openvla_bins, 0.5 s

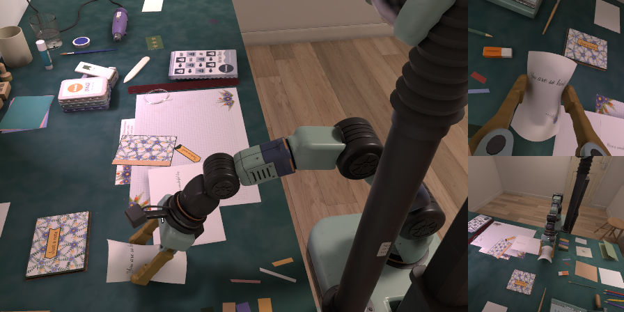R -159 173 722, -63 64 44, -20 -68 70, 61. Camera 695, -1 -72 -70

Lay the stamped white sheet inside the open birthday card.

138 89 162 128 129 129 154
